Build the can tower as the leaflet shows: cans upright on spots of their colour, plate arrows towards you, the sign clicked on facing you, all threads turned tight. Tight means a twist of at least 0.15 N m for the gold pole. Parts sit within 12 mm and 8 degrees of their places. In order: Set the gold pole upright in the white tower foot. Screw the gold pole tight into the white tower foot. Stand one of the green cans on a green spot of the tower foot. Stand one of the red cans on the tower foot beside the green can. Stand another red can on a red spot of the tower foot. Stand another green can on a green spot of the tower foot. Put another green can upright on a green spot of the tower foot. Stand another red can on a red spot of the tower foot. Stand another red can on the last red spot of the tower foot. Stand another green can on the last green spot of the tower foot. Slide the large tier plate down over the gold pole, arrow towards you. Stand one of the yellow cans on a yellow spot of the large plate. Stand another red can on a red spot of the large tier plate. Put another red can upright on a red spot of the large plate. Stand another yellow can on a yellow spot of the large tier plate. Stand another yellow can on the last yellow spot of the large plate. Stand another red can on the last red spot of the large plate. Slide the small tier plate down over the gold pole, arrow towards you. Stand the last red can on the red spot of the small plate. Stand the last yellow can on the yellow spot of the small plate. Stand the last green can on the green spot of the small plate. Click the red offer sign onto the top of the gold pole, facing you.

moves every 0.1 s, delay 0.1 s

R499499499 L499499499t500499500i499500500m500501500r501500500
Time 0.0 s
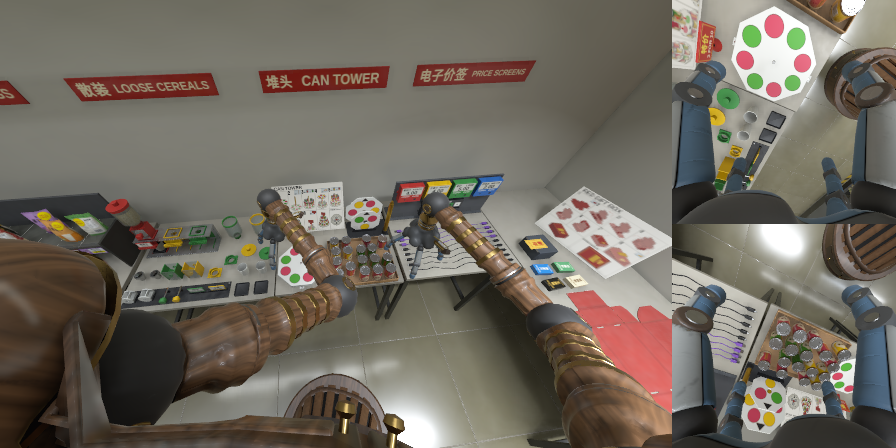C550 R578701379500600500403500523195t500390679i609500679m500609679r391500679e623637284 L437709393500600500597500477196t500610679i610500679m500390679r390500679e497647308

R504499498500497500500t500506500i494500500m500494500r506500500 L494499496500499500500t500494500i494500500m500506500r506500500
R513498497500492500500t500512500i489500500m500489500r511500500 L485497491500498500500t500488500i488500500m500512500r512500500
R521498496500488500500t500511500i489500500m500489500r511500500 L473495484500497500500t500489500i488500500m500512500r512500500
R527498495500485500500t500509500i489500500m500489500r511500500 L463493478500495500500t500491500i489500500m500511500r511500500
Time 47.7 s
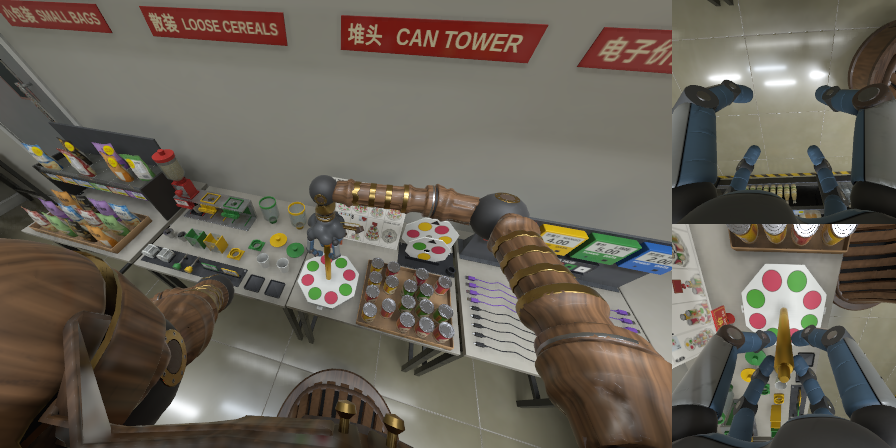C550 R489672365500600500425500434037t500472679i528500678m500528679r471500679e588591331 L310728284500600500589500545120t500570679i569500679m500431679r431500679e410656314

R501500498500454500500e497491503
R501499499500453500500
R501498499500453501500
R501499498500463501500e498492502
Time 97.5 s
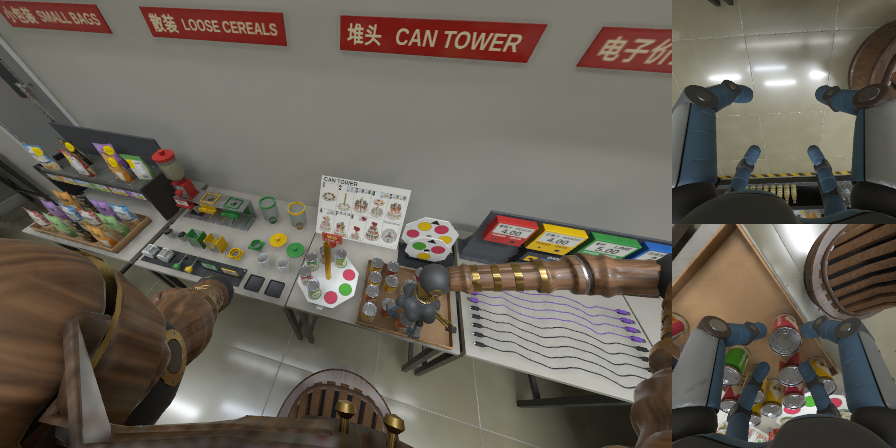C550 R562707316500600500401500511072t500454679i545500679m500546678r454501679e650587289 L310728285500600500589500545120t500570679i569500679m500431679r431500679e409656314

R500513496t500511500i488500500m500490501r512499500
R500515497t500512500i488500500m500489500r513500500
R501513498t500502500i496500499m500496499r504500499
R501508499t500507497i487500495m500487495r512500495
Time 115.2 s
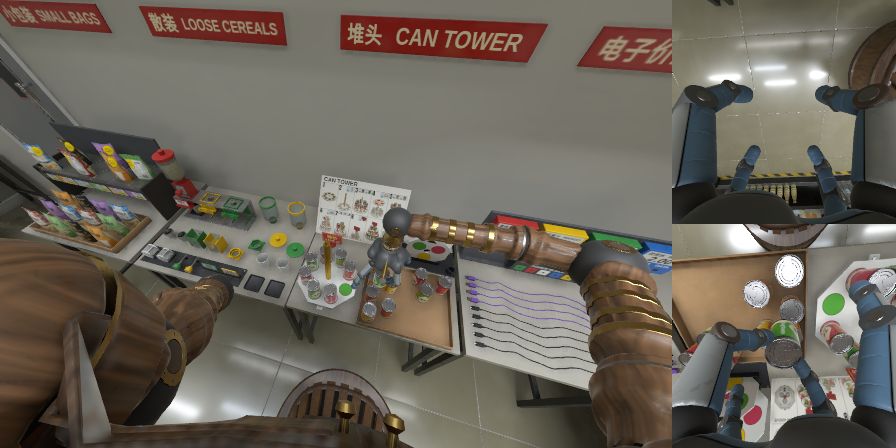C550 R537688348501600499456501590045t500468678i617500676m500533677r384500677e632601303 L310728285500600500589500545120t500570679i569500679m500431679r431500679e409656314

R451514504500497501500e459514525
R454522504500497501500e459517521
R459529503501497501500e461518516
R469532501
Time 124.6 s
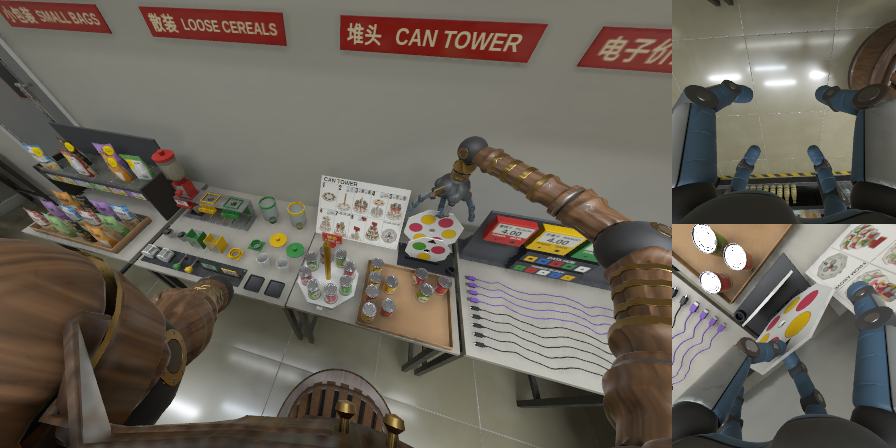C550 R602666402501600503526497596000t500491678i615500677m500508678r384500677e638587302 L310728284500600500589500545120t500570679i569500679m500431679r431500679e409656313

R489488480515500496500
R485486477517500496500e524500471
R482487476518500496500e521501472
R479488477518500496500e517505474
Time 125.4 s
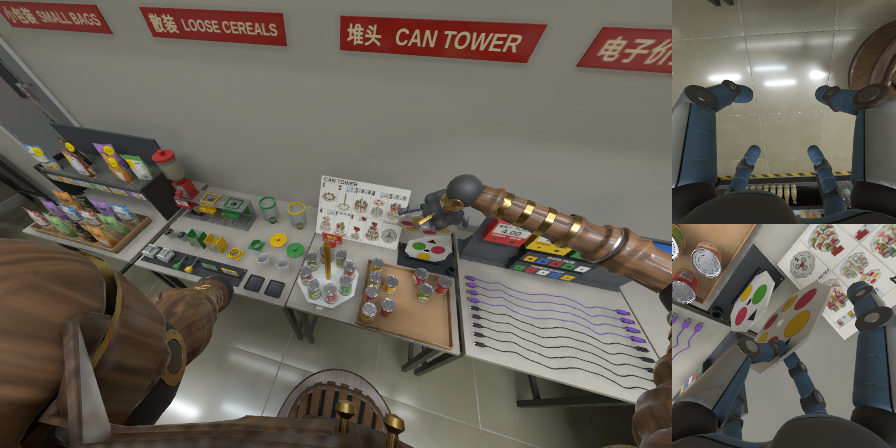C550 R585657387514586549523449583000t500491678i615500677m500508679r384500677e652590283 L310728285500600500589500545120t500570679i569500679m500431679r431500679e409656314

R457495478518499495500e490522506
R456496478518499495500e484522513
R454496479519500495500e479525518
R454496478519500495500e473526523
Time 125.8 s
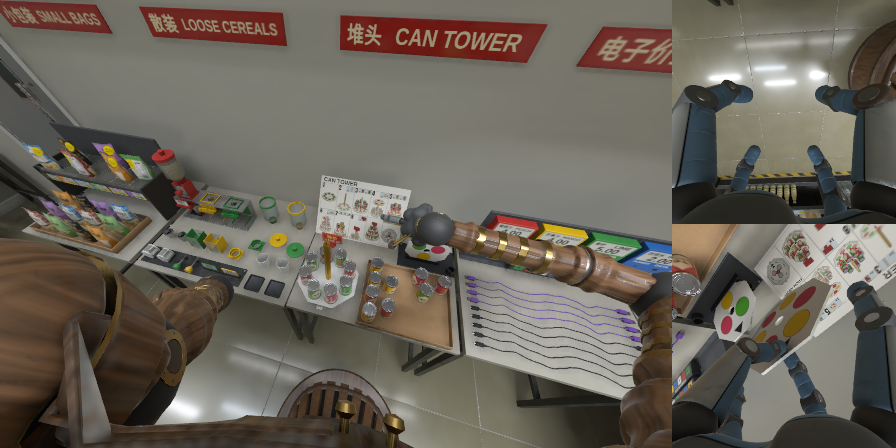C550 R567654379519569570518427566000t500491678i615500677m500509679r384500677e649599285 L310728285500600500589500545120t500570679i569500679m500431679r431500679e409656314

R453497477518500495500e467527527
R452499476518500495500e460526531
R451500476517500495500t500530477m500454457r501500500e454526532
R451500476517500496500e448525532
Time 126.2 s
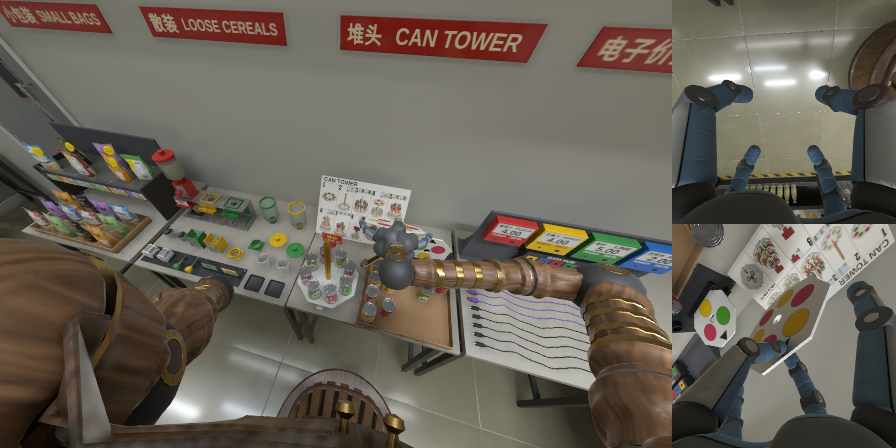C550 R545653369523546585512411545000t500491677i615500677m500509679r384500677e635611296 L310728285500600500589500545120t500570679i569500679m500431679r431500679e409656314

R452501475516500496500e446534522
R453502476515500496500e447547506
R459502479513501496500e455554489
R467501482511500497500e463550480
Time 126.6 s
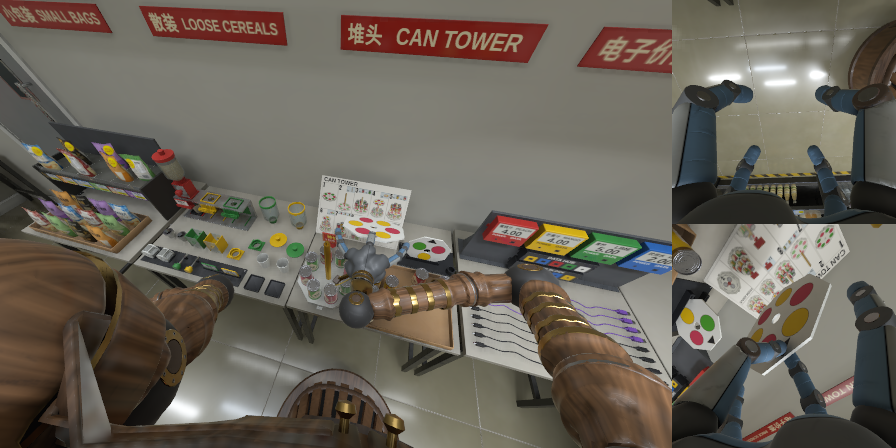C550 R524653360525525593507403524000t500492677i615500677m500509679r385500677e613626305 L310728285500600500589500545120t500570679i569500679m500431679r431500679e410656314

R469501483511500497500e467542479
R463501481513500497500e461540480
R456502477515499497500e455542474
R452503475515499496500e454543466
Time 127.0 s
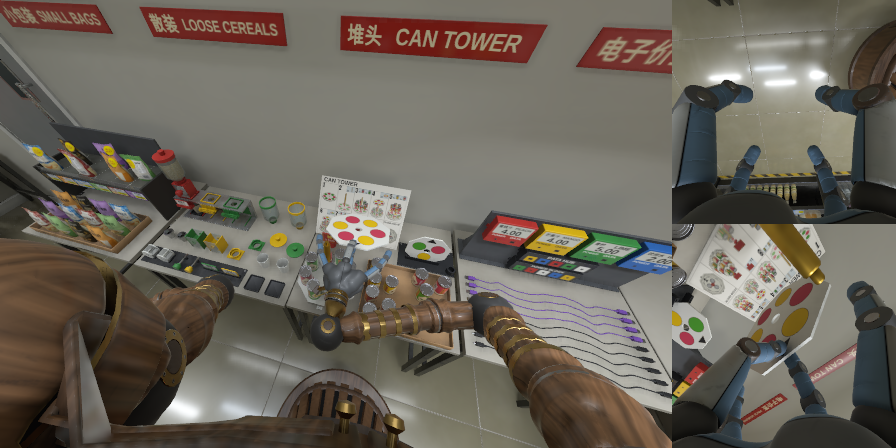C550 R508653352527508596503400508000t500492677i615500677m500509679r385500677e595647296 L310728285500600500589500545120t500570679i569500679m500431679r431500679e409656314

R452502476516499496500e454540459
R456502478515499496500e458536454
R462504480513499496500e464531451
R474508486510499497500t500529478m500454456e475523458
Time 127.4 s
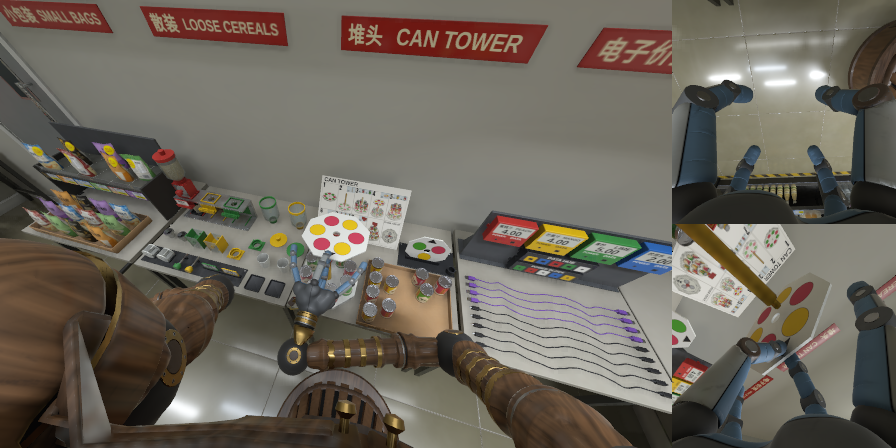C550 R488654343527487595497401488000t500492677i615500677m500509679r385500677e575665278 L310728285500600500589500545120t500570679i569500679m500431679r431500679e410656314

R486512492506499498500e487514470
R496509498e496506485
R500503500e500501497
R501499500501499500500e501500501
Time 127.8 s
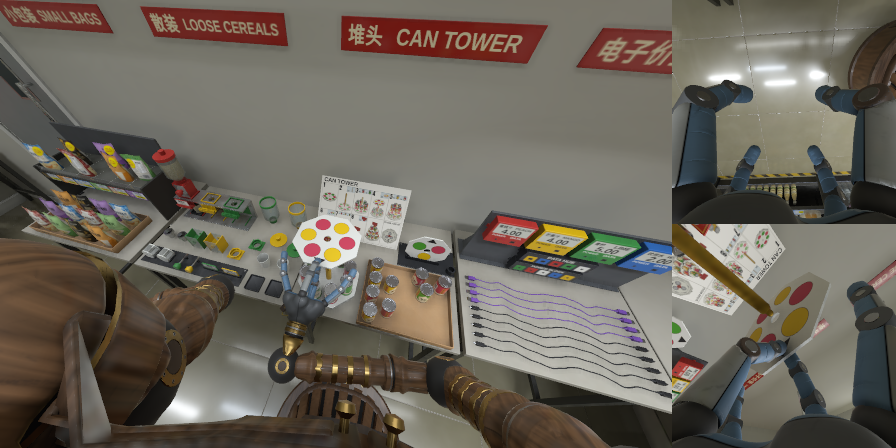C550 R483658340527480594494402481000t500492677i615500677m500509679r385500677e567672264 L311728285500600500589500545120t500570679i569500679m500431679r431500679e410656314

hold
R501500499
R501505498504499499500e499502493
R501511498506500498500e498505486
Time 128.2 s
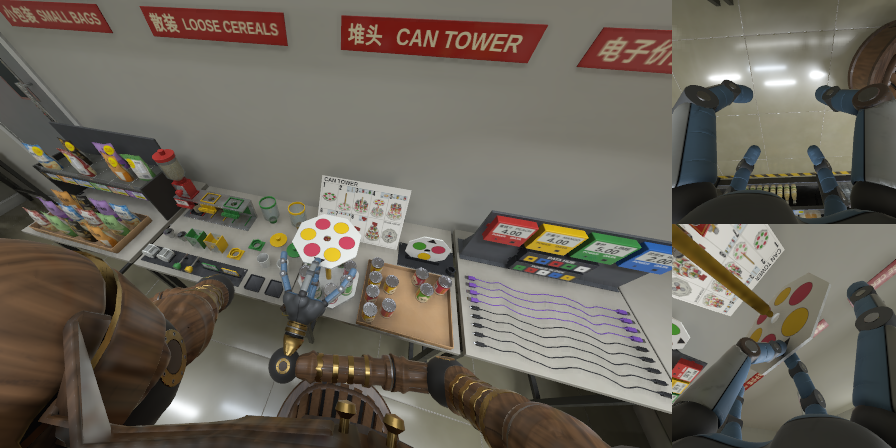C550 R482659340525478594494402479000t500492677i615500677m500509679r385500677e568673262 L310728285500600500589500545120t500570679i569500679m500431679r431500679e410656314

R501512498504500498500e497504489
R500510498
R500508498
R501508499501500500500
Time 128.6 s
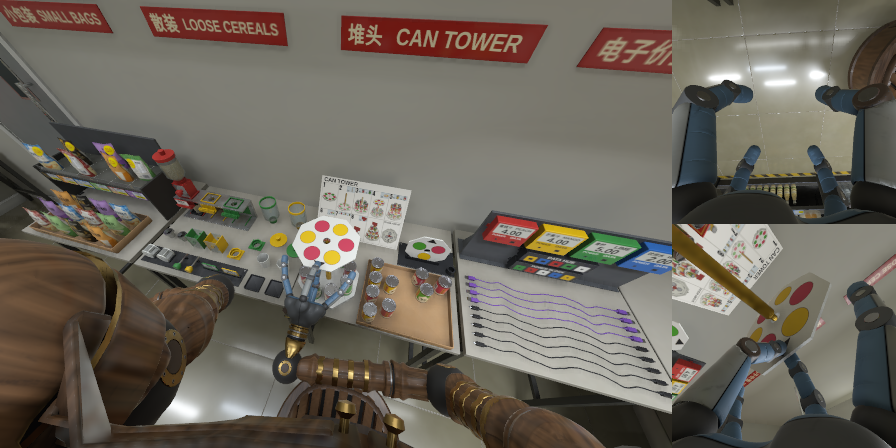C550 R482663340525474593492403476000t500492677i615500677m500509679r385500677e568674260 L310728285500600500589500545120t500570679i569500679m500431679r431500679e410656314

R501508499
R501509499
R501511499t500528479m500453455
R501513499
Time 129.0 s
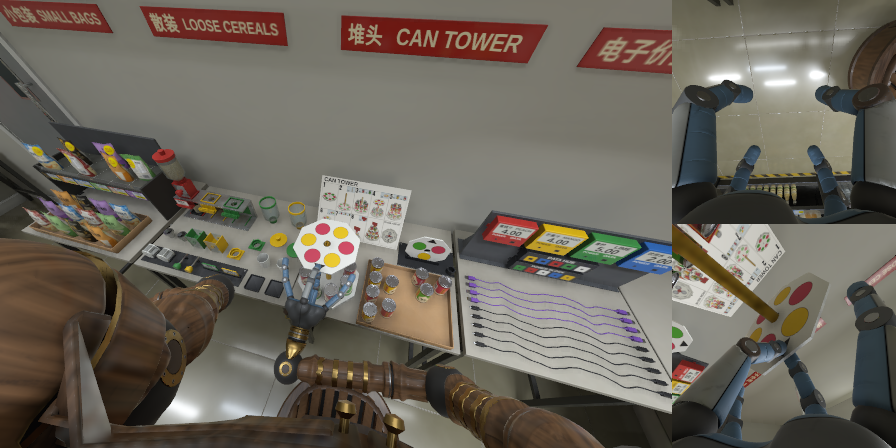C550 R482667340525474593493403475000t500492677i615500677m500509679r385500677e567674259 L310728285500600500589500545120t500570679i569500679m500431679r431500679e410656314

R501508499
R501502499
hold
hold
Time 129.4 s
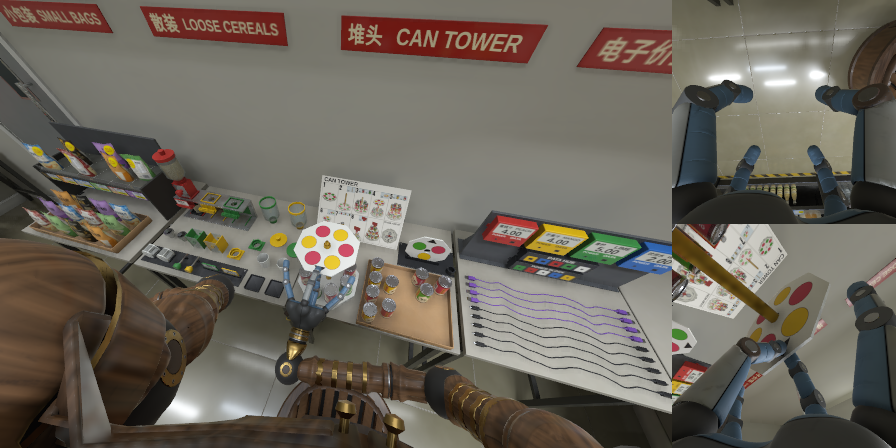C550 R482671340525474593493403475000t500491677i615500677m500509679r385500677e567674259 L310728285500600500589500545120t500570679i569500679m500431679r431500679e410656314

R501509498
R501520498
R501531499
R501538499500501500500
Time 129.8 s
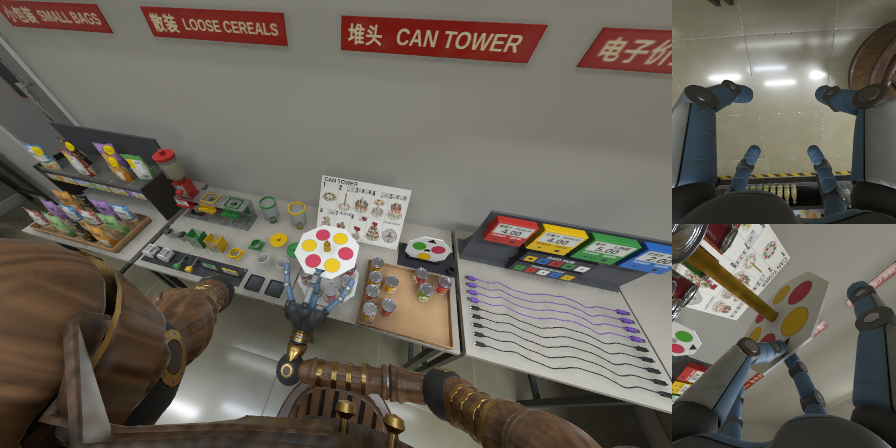C550 R482679340525474593493404475000t500492677i615500677m500509679r385500677e565675257 L310728285500600500589500545120t500570679i569500679m500431679r431500679e410656314

R500542498
R500543498
R501541498
R501537498499500500500
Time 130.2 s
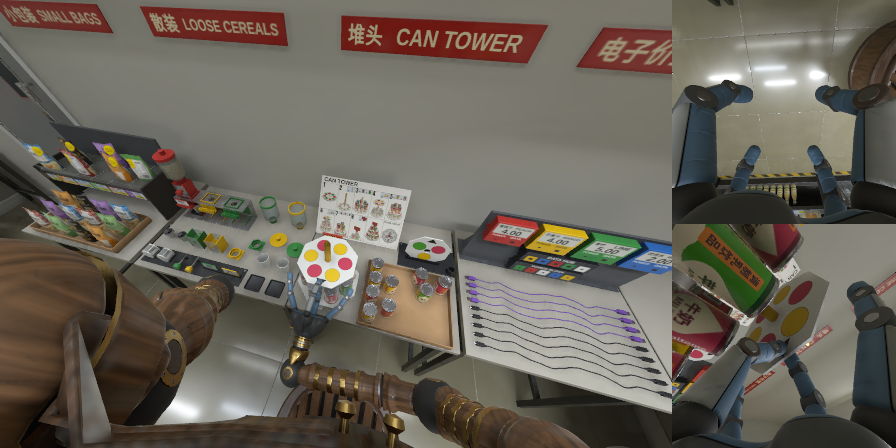C550 R482698340526474593492404475000t500492677i615500677m500509679r385500677e557676251 L310728285500600500589500545120t500570679i569500679m500431679r431500679e410656314

R501527499
R501518499
R501513499
R501510499
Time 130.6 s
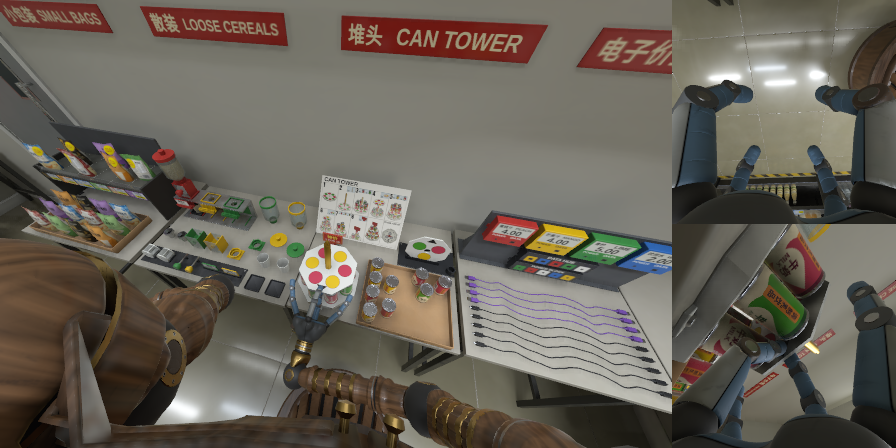C550 R482708339526474593492403476000t500492677i615500677m500509679r385500677e553676251 L310728285500600500589500545120t500570679i569500679m500431679r431500679e410656314

R501505499
hold
Rm501452454
hold
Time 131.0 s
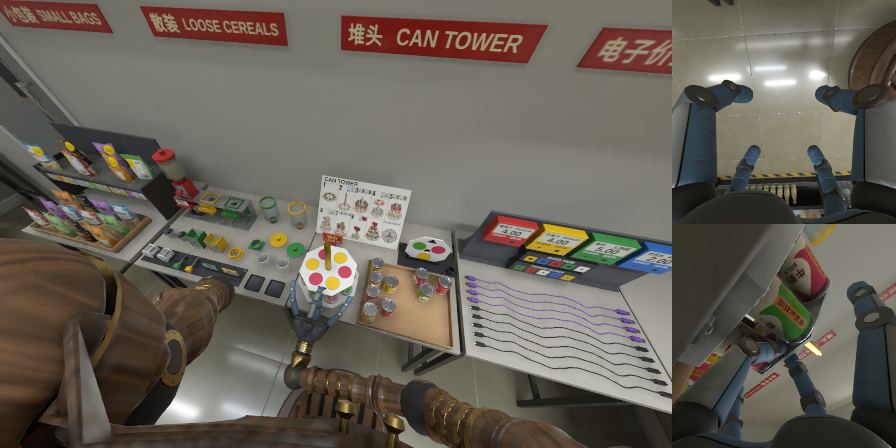C550 R482710339526475593492403476000t500492677i615500677m500509679r385500677e552676252 L310728285500600500589500545120t500570679i569500679m500431679r431500679e410656314

Rt500521486m500461468
Rt500508496m500485491
R501499499t500499500m500501500
Rt500499500
R501499499500500500500t500498499m500501499
Rt500498499m500501499
R501499497t500494500i506500497m500506499r494500497
